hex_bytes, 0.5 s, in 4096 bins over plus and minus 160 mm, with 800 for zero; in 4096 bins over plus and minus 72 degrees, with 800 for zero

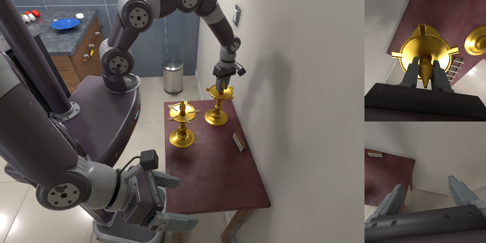R 0 415 150, 77 63 10, 34 -28 -90, 94. L 198 583 759, 0 100 0, -89 0 -46, 29. Base. Camera 795, 1 74 67, 100 -1 0

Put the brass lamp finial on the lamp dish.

8038018068008008000007FF8008068017FBDFFCD7800800800
